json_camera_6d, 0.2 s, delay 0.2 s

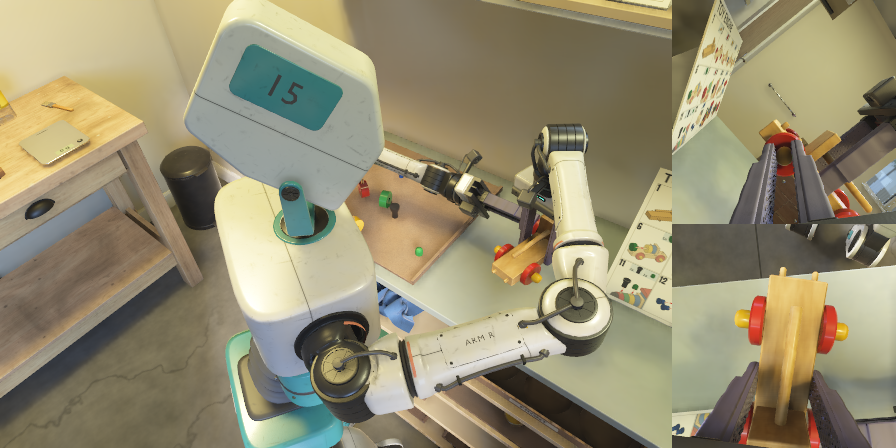R 399 49 1000, 12 70 71, -55 -54 63, 52. L 413 -7 1056, 67 39 -63, -52 -37 -77, 17. Base. Camera 987, -12 -70 -70
{"right": {"position": [0.399, 0.049, 1.000], "rotation": [-0.824, 0.470, -0.318, -0.553, -0.542, 0.633], "gripper": 0.052}, "left": {"position": [0.413, -0.007, 1.056], "rotation": [0.537, -0.843, 0.042, -0.518, -0.368, -0.772], "gripper": 0.017}, "base": [0.000, 0.000, 0.000]}

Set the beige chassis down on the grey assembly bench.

{"right": {"position": [0.399, 0.048, 0.999], "rotation": [-0.824, 0.470, -0.317, -0.552, -0.542, 0.633], "gripper": 0.042}, "left": {"position": [0.422, 0.003, 1.044], "rotation": [0.536, -0.843, 0.043, -0.516, -0.367, -0.774], "gripper": 0.000}, "base": [0.000, 0.000, 0.000]}
